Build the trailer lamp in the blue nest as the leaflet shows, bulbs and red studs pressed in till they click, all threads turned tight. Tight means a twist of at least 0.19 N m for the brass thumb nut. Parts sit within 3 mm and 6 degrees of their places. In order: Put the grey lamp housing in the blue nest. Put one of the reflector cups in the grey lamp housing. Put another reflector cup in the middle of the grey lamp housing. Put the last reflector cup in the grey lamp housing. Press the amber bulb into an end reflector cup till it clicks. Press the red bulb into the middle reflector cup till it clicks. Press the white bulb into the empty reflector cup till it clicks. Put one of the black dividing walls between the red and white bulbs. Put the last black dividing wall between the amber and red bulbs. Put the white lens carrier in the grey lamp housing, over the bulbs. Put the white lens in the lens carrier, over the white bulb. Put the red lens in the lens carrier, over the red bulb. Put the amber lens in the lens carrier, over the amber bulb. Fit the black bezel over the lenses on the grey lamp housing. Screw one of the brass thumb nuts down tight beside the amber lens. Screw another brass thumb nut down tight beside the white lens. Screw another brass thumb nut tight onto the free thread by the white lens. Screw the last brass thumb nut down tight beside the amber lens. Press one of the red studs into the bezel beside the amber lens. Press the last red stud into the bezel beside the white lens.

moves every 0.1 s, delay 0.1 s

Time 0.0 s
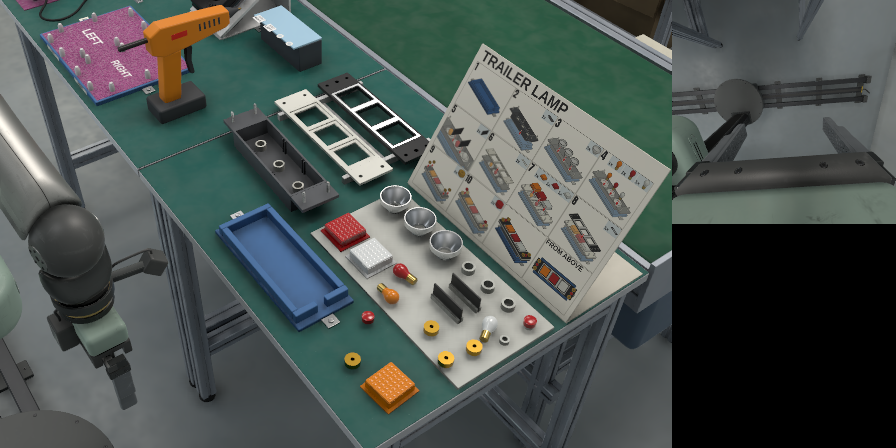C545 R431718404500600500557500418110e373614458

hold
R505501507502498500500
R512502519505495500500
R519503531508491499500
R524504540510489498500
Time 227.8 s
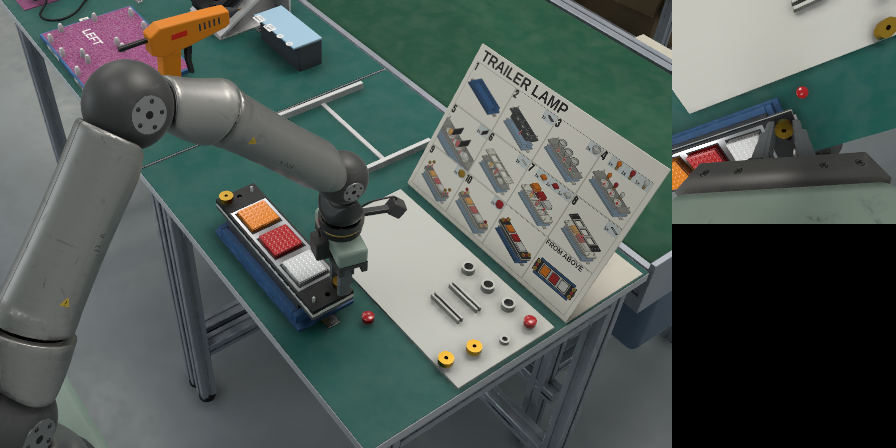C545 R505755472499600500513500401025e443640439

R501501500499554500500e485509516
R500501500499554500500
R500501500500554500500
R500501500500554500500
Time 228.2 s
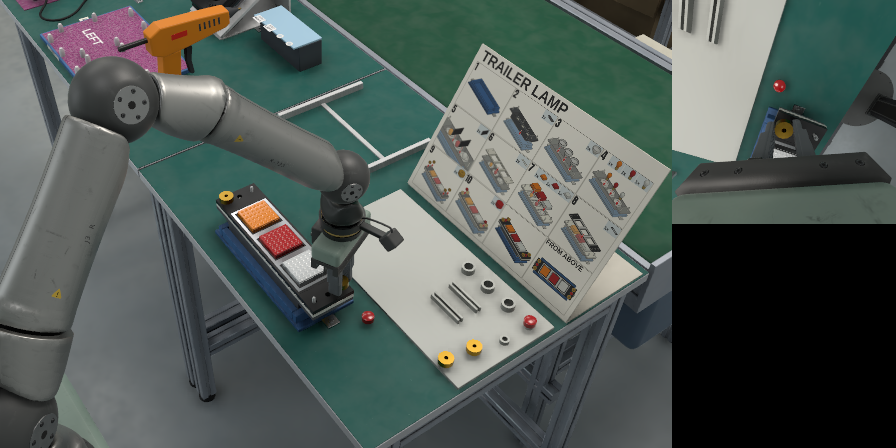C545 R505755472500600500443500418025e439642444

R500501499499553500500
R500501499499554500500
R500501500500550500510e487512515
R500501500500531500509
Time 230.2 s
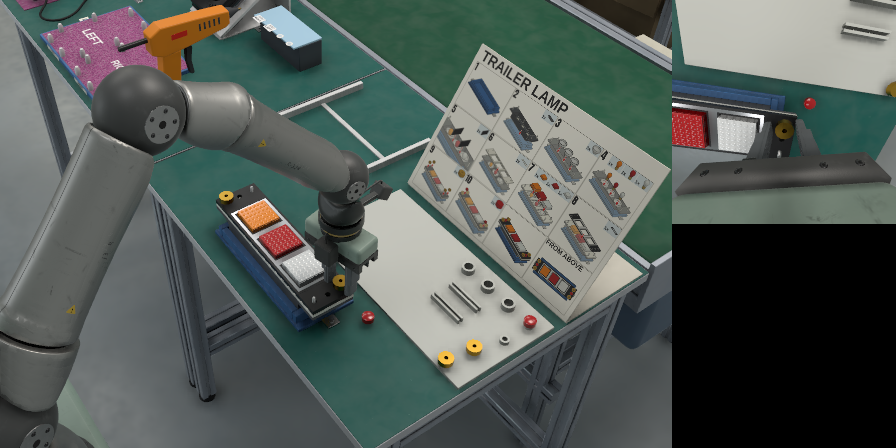C545 R505755472500600500581500441034e450638432

R500500500500446500500
R500500500500446500500
R500500500500446500500
R500500500500447500500
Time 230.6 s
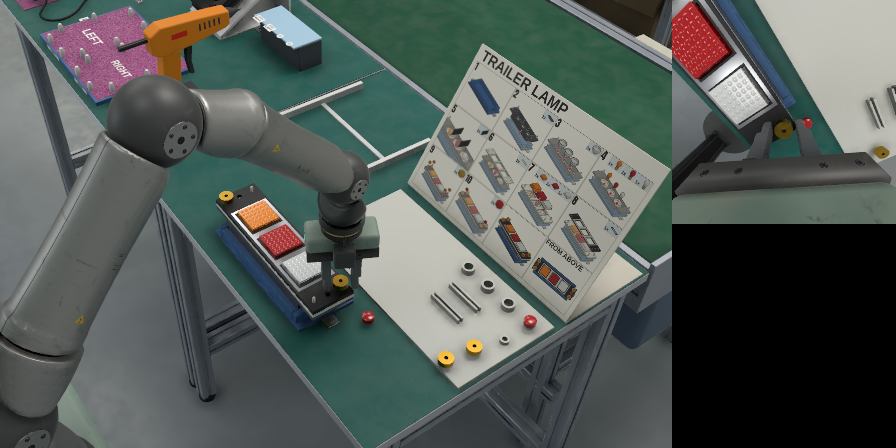C545 R505755472500600500598500521034e455637426

R500500500500447500500
R500500500500446500500e511501489
R500500500500446500500
R500500500500446500500
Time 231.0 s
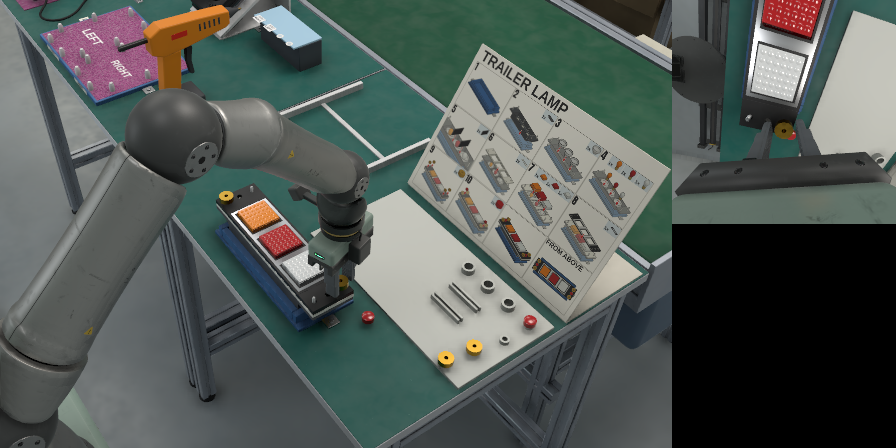C545 R506755472500600500550500586034e460637421

R500500500500446500500
R500500500500447500500
R500500500500450500500
R500500500500469500500
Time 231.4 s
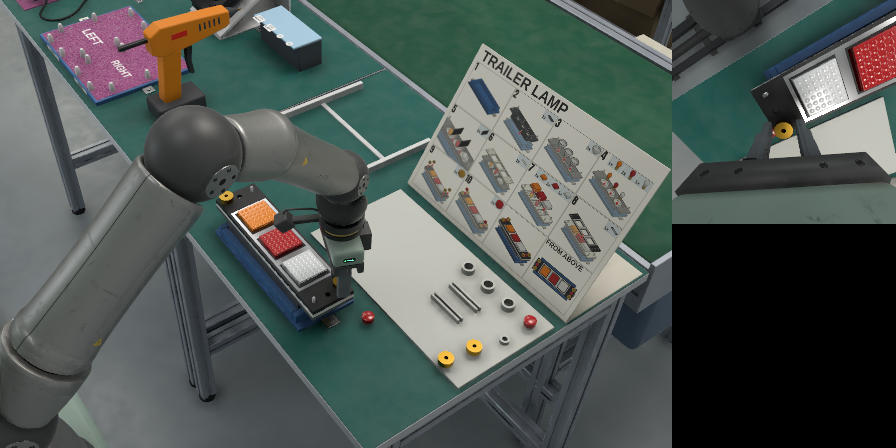C545 R505755472500600500470500595034e466638415

hold
hold
R500500500500500501486
hold
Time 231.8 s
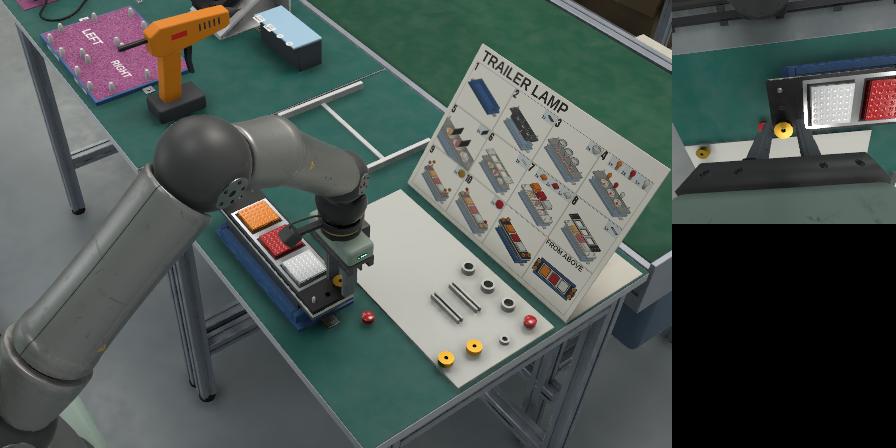C545 R505755472500600500445500583031e468639413

hold
hold
R500500500500500500494
hold
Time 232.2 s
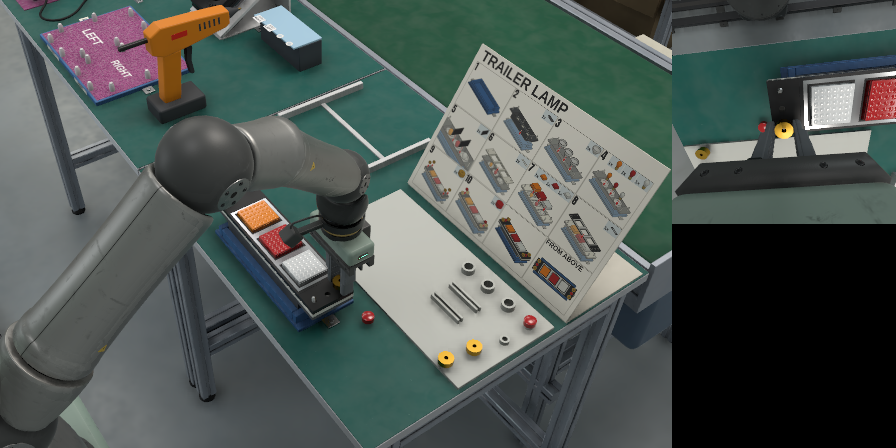C545 R505755472500600500445500583025e468639413

hold
hold
hold
hold
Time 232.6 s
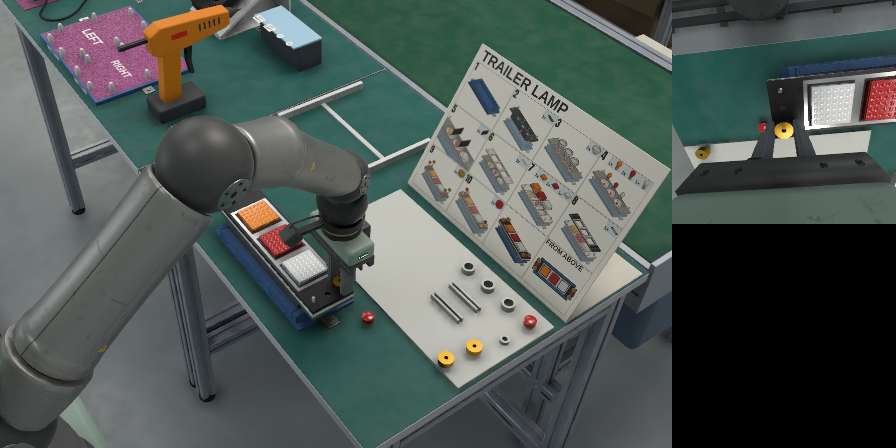C545 R505755472500600500445500583025e468639413

R500500500500524500500
R500500500500547500500
R500500500500553500500e484495515
R500500500500553500500
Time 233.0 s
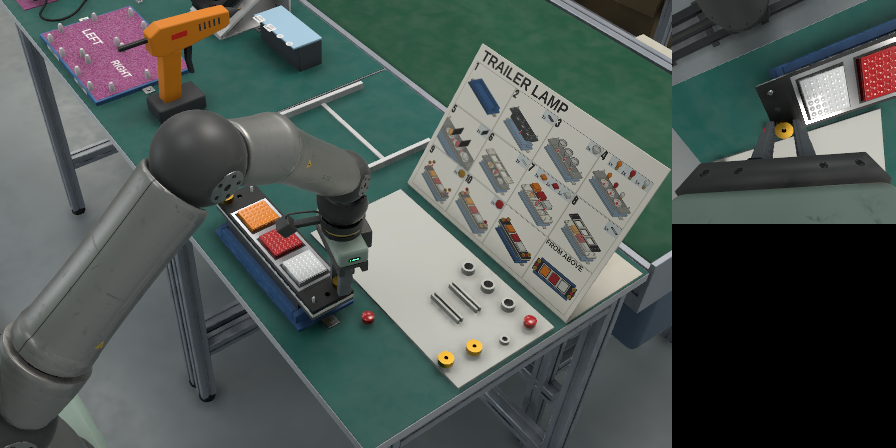C545 R505755472499600500477500597025e466639415

R500500500500554500500
R500500500500554500500
R500500500499554500500
R500500500499554500500
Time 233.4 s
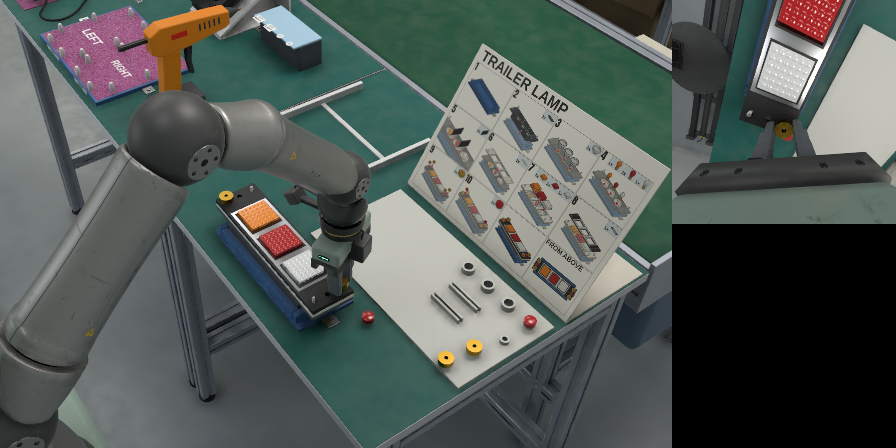C545 R505755472499600501565500576025e459637423

R500500500499554500500
R500500500500554500500
R500500500500554500500
R500500500499554500500
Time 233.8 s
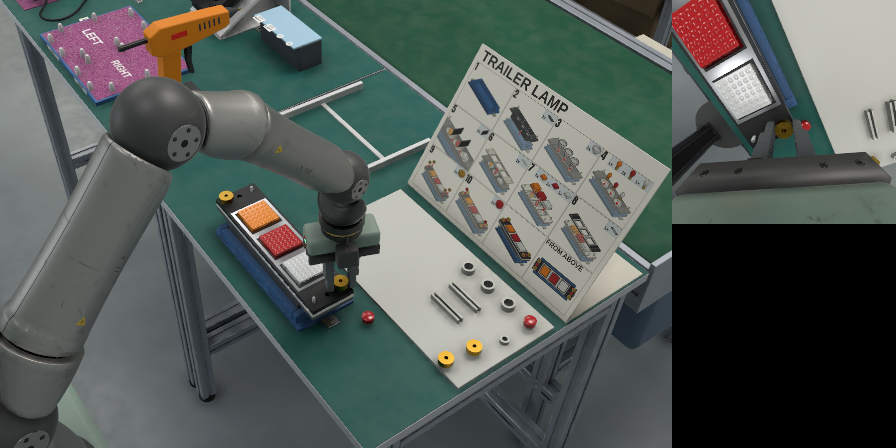C545 R505755472500600500599500513025e454637427

R500500500499554500500e485503516
R500500500500554500500
R500500500500554500500
R500500500500553500500
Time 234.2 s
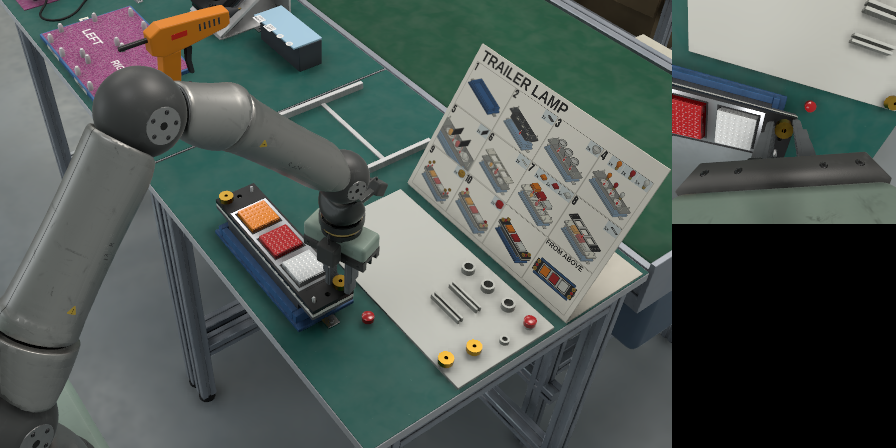C545 R505755472500600500568500427025e447638435

R500500500500554500500
R500501500500554500500e485506516
R500501500500554500500
R500501500500554500500
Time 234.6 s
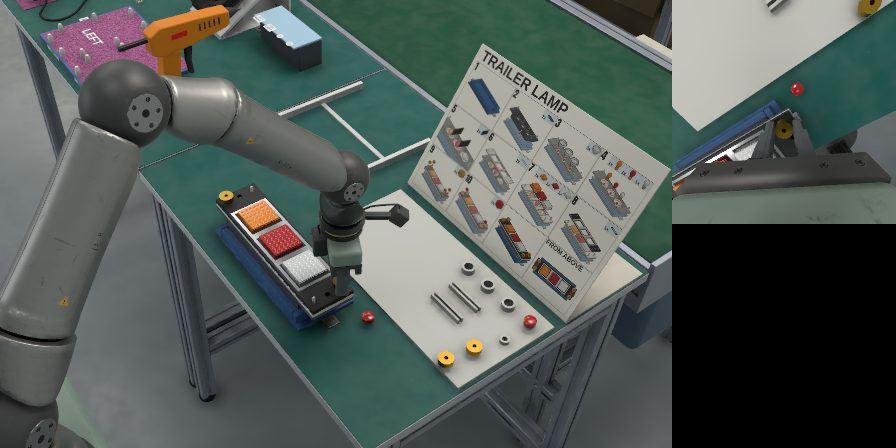C545 R505755472500600500492500400025e441641441

R500501500500554500500
R500501500500554500500
R500501500499554500500
R500501500499553500500
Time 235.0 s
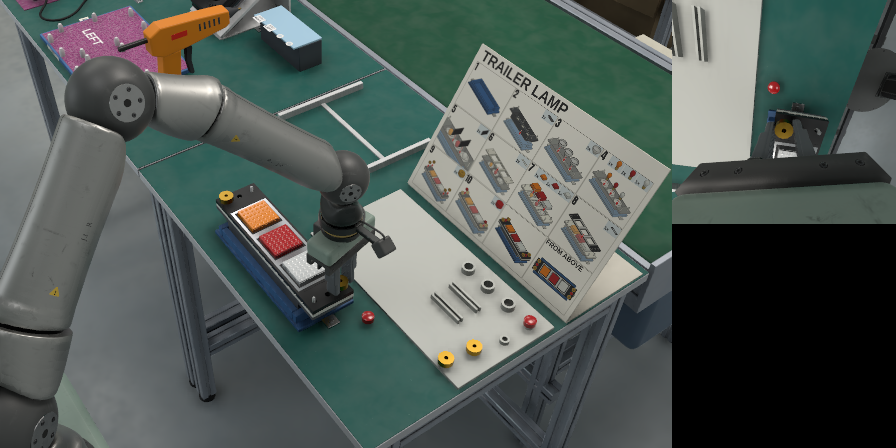C545 R505755472500600501427500431025e437643445

R500501500500554500500e486512515
R500501500500550500510
R500500500500530500508
R500500499500507500500
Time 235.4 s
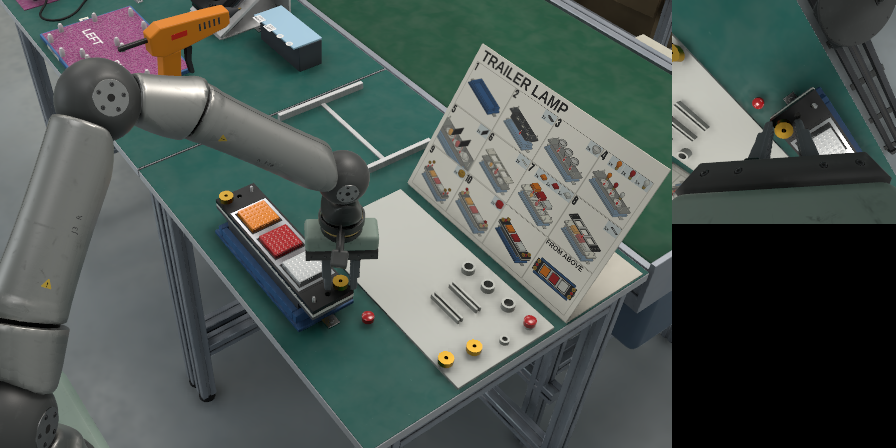C545 R505755472500600500401500510035e431649452

R500500499500479500500
R500500500500456500500
R500500500500447500500
R500500500500446500500
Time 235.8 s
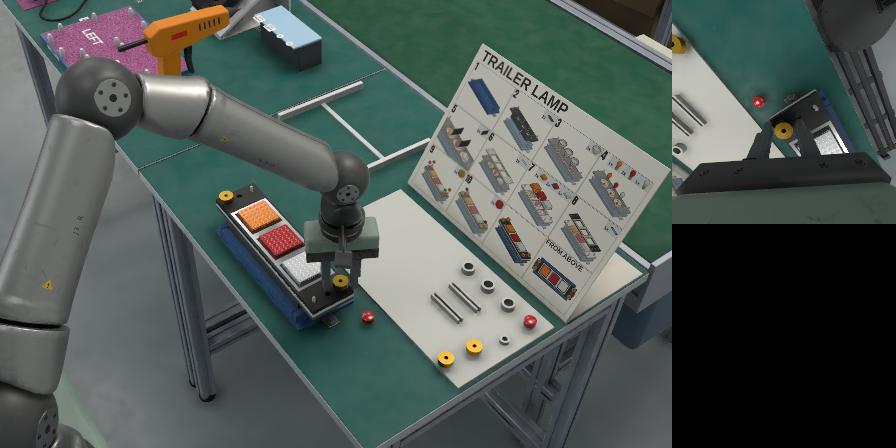C545 R505755472500600500402500480033e434646450

R500500500500446500500e511491488
R500500500500446500500
R500500500500446500500
R501499500500446500500
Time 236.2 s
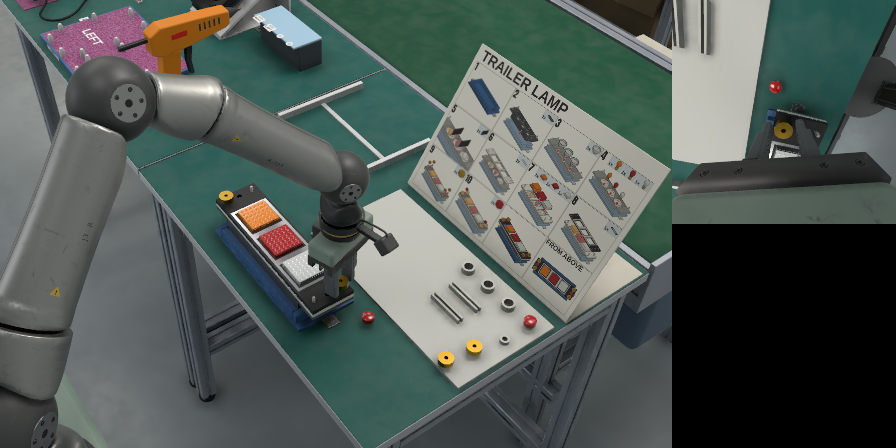C545 R505755472500600500449500414033e439642444

R500499500500446500500
R499500500500446500500
R500500500500446500500
R500500500500446500500e511497488
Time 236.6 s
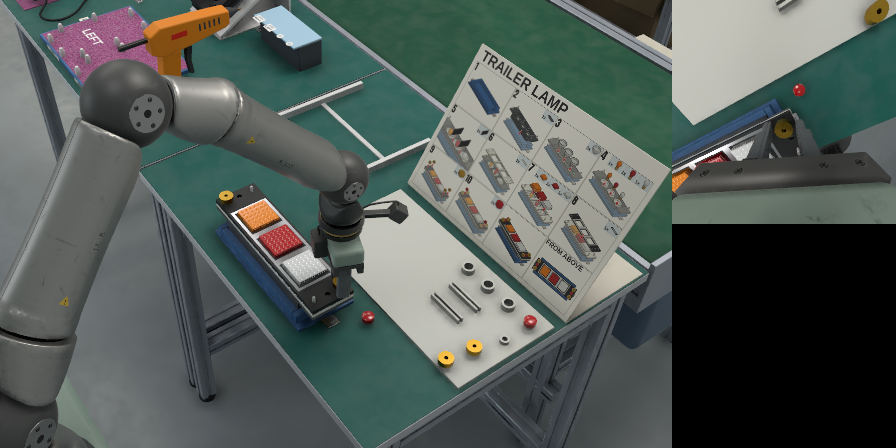C545 R505755472500600500531500405033e445639437

R500500500500446500500
R500500500500446500500
R501500500500446500500
R500500500500446500500
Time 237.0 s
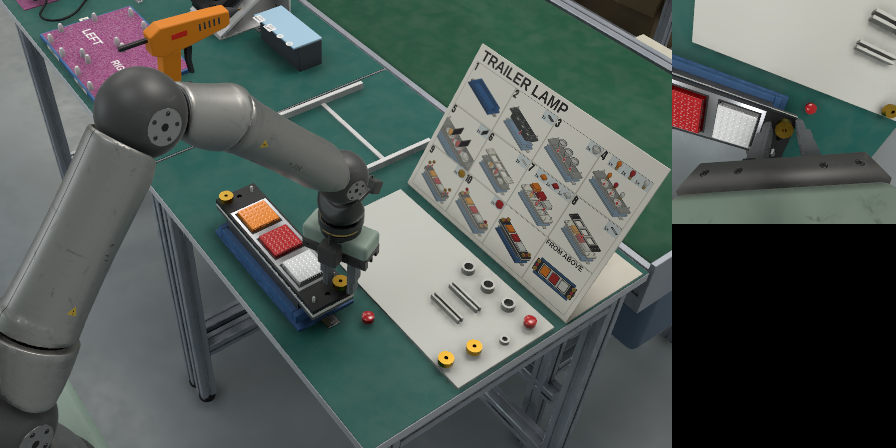C545 R505755472500600500595500469033e452637430

R500500500500447500500
R500500499500447500500
R500500500500446500500e511500489
R500500500500446500500
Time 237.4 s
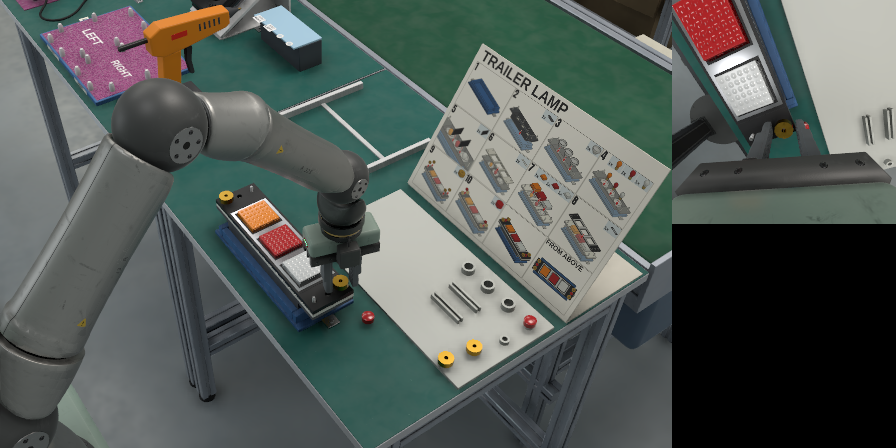C545 R506755472500600500591500540033e456637425

R500500500500446500500
R500500499500447500500
R499500500500447500500
R500500500500446500500
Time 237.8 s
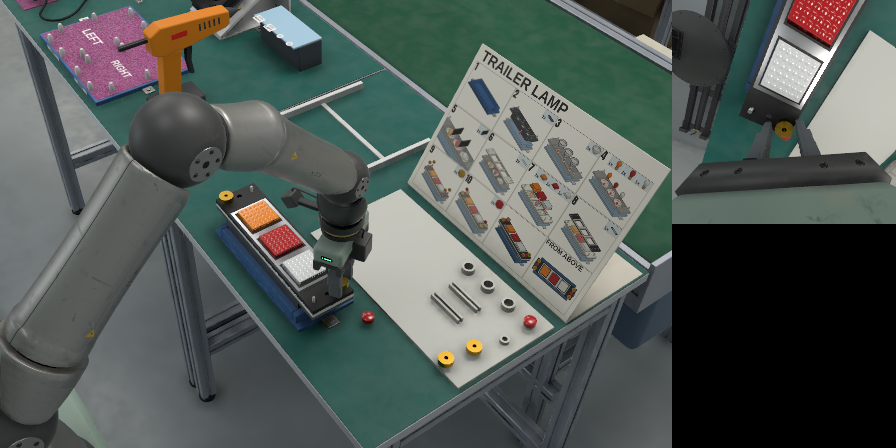C545 R506755472500600500531500595033e462637419

R500500500500446500500
R500500500500450500500e511503490
R500500500500469500500
hold
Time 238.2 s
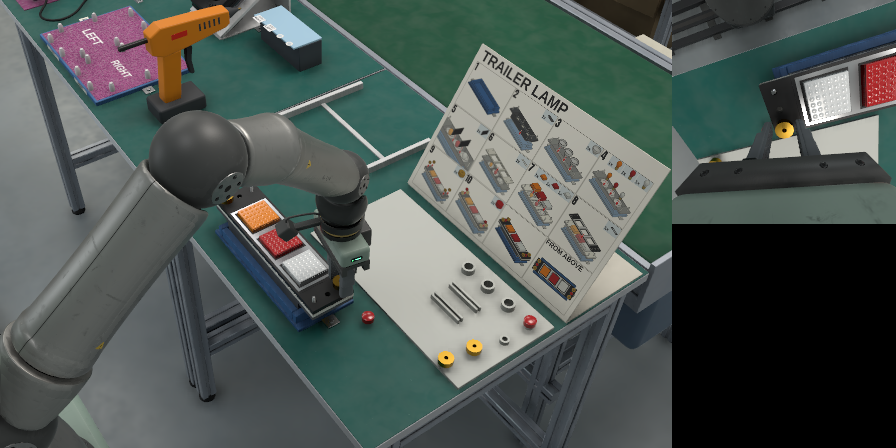C545 R505755472500600500448500585033e468639413

hold
R500500500500500501486
hold
R500500500
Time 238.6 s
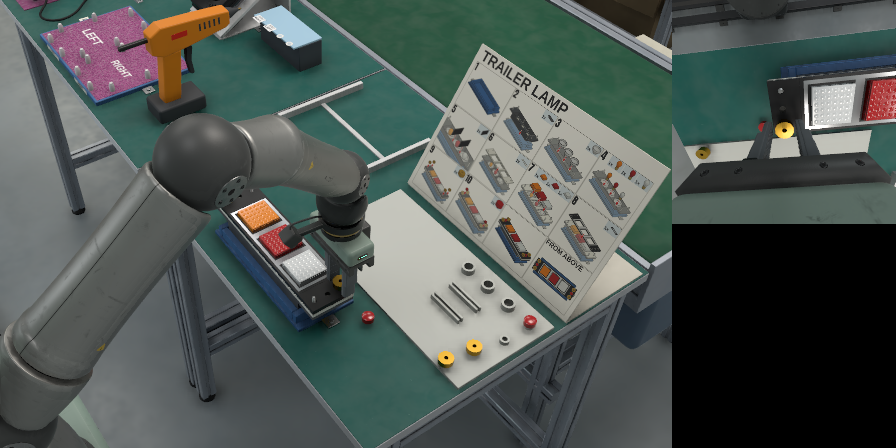C545 R505755472500600500444500583024e468639413

hold
hold
hold
hold
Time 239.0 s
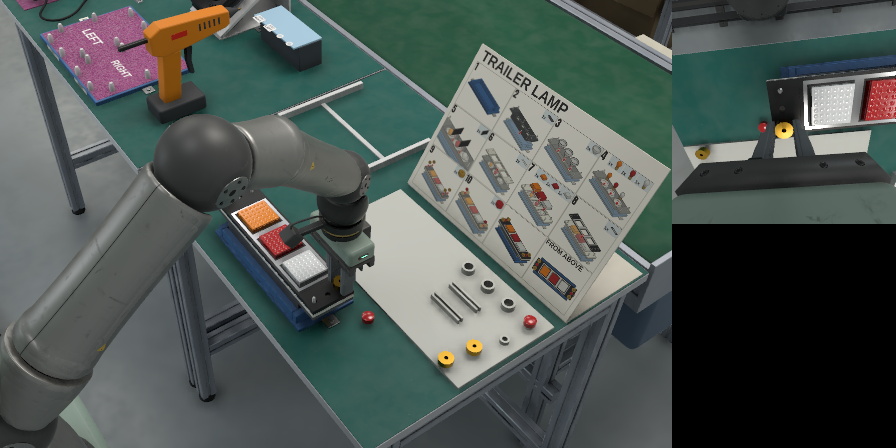C545 R505755472499600500445500583024e468639413

hold
hold
R500500500500524500500
R500500500500547500500
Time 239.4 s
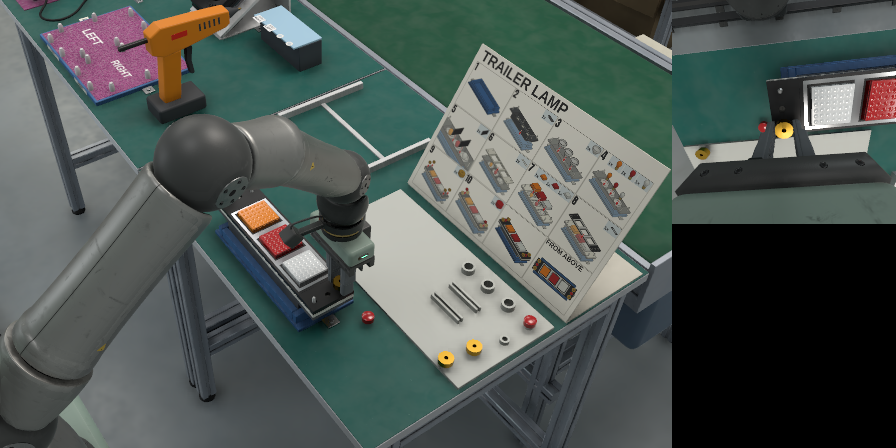C545 R505755472499600500445500583024e468639413

R500500500500553500500
R500500500499553500500
R500500500499554500500
R500500500499554500500
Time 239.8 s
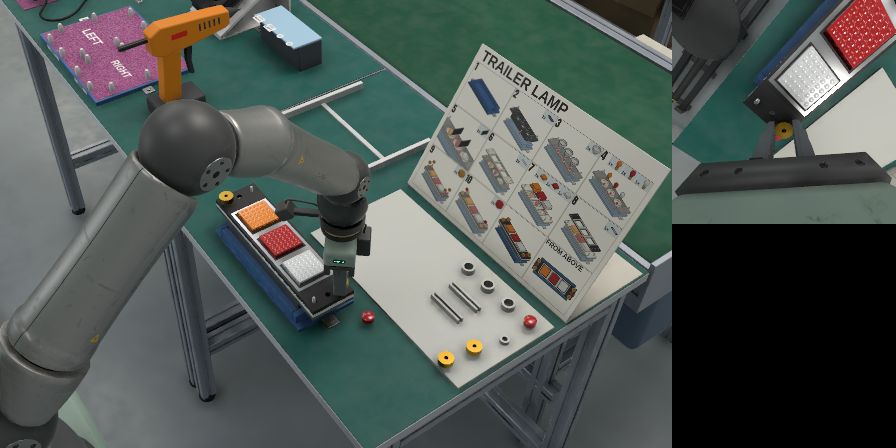C545 R505755472499600500518500598024e463638418

R500500500499554500500e484498516
R500500500499554500500
R500500500499554500500
R500500500499554500500
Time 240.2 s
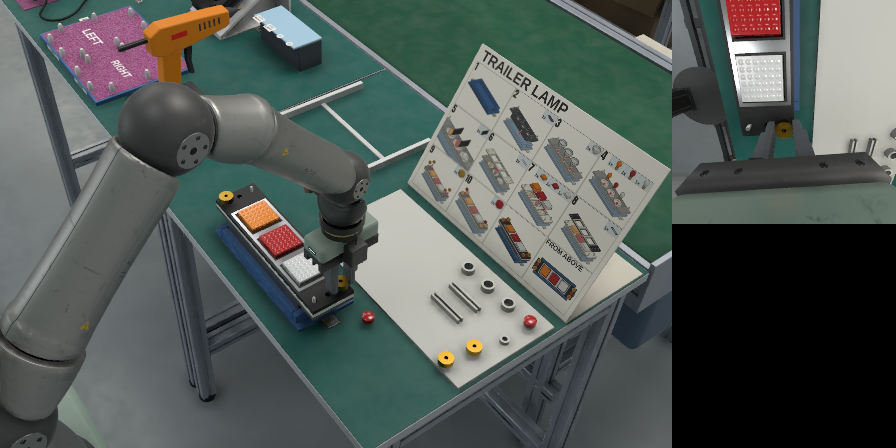C545 R505755472500600500585500552024e457637424

R500500499500554500500
R500500499500554500500
R500500500500554500500
R500500500500554500500
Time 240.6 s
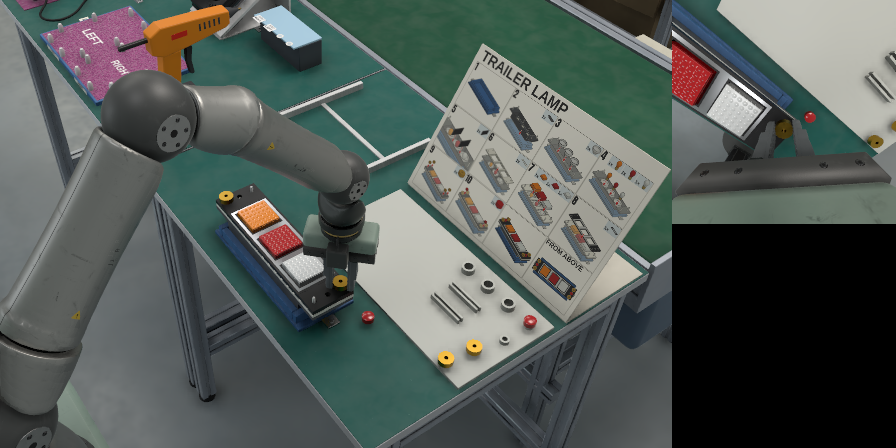C545 R505755472500600501592500461024e450637431

R500500500500554501500e485505516
R500500500500554501500
R500500500499554500500
R500500500499554500500
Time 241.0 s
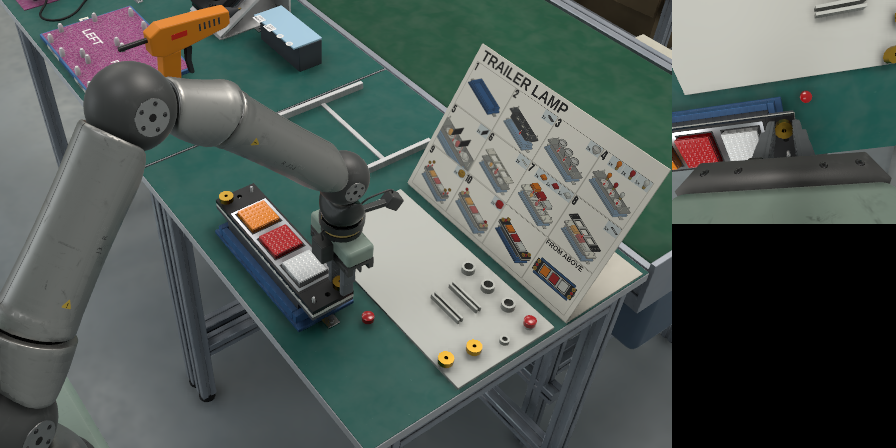C545 R505755472500600500533500406024e444639438

R500500500500553500500
R500500500500553500500
R500500500500554500500
R500500500500554500500
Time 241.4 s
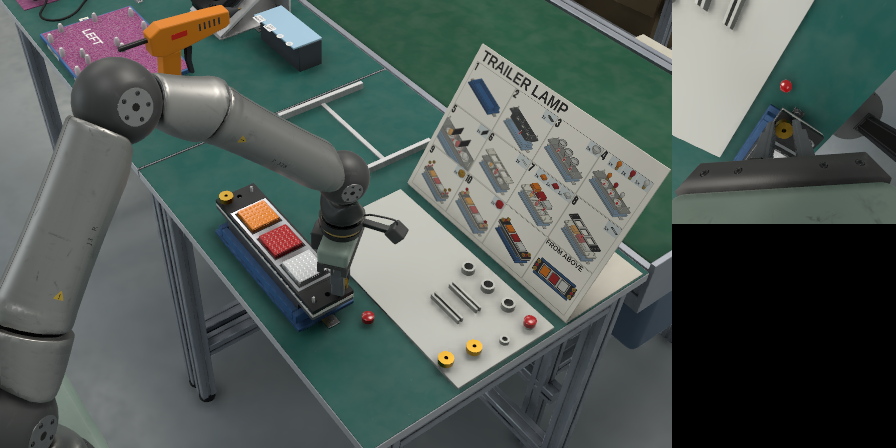C545 R506755472500600500452500412024e439642444

R500500500500554500500
R500500500499554500500
R500500500499554500500e486513517
R500500500500550500510
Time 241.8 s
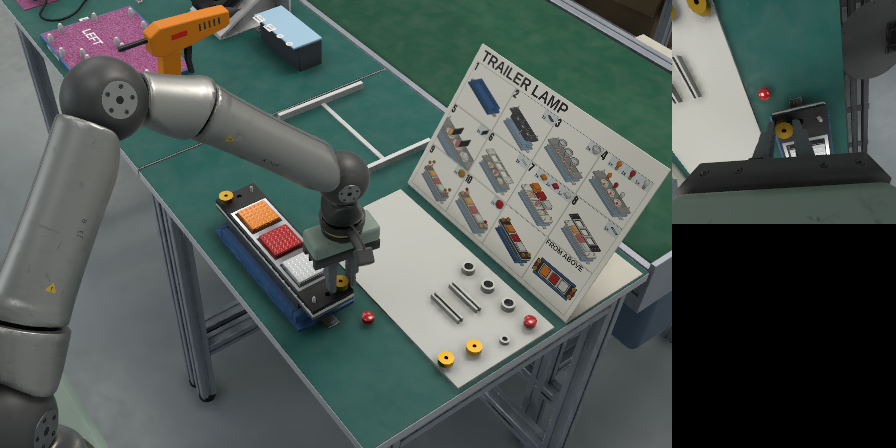C545 R506755472500600500406500466024e435645449

R500500500500531500500
hold
R500501499
R499501499500496500500
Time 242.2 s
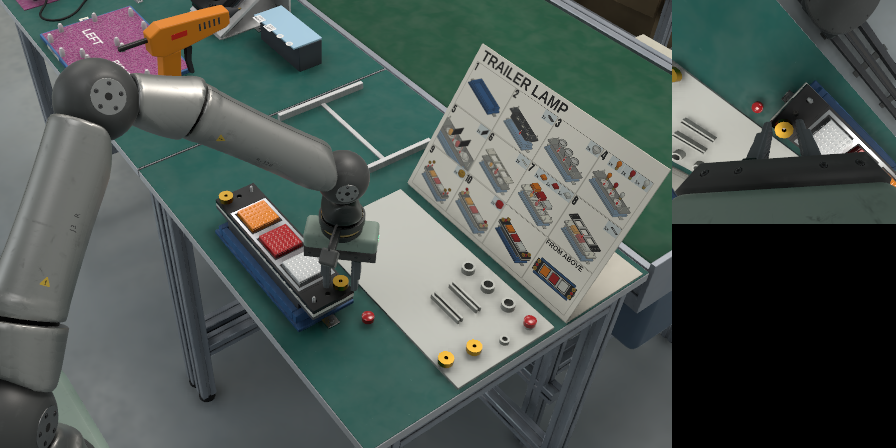C545 R506755472500600500401500515034e431649453

R500500500500479500500
R500500500500460500500
R500500500500451500500
R500500500500450500500e510492489
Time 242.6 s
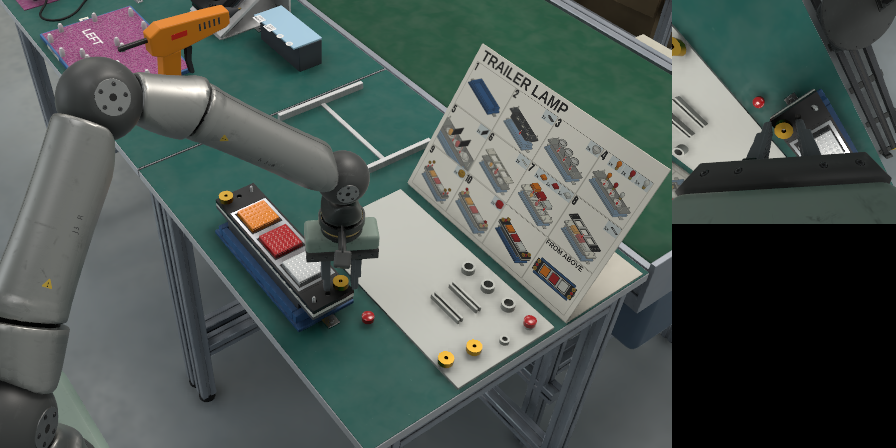C545 R505755472500600500404500473034e435645448

R501499500500450500500
R500499500500450500500
R500499500500450500500
R500500500500450500500
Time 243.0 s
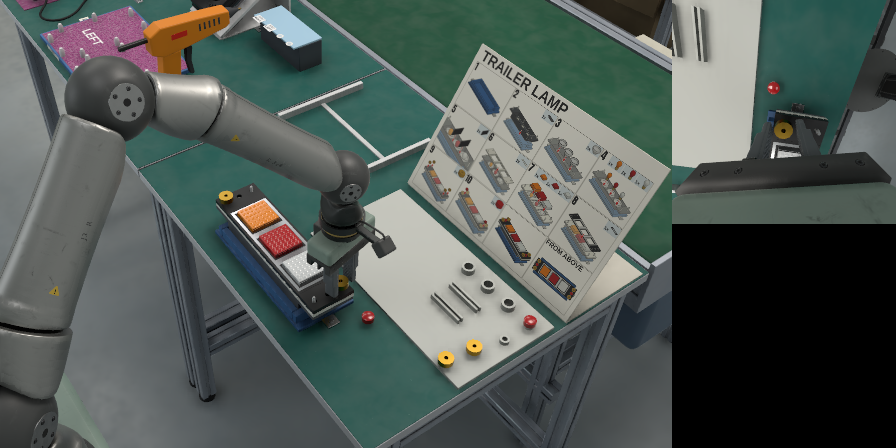C545 R506755472500600500450500413034e440642443

R500500500500450500500
R500500500500450500500
R500500500500450500500
R500500500500450500500e510496489
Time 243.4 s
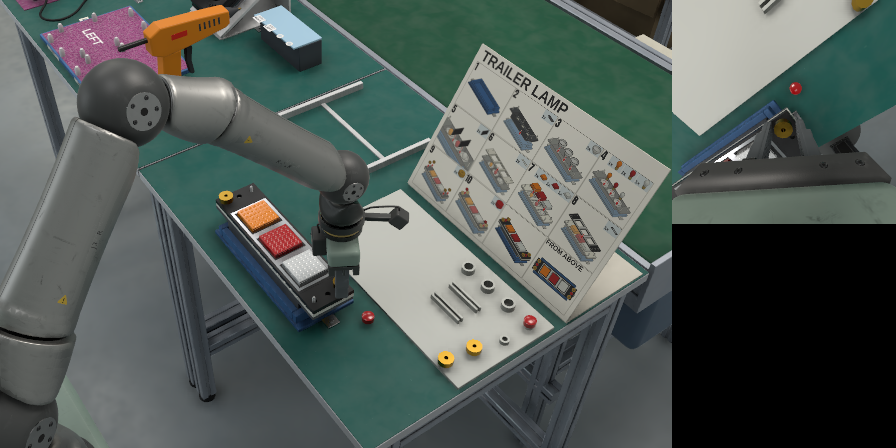C545 R505755472500600500517500401034e444639438

R500500499500450500500
R500500500500451500500
R500500500500451500500
R500500500500450500500
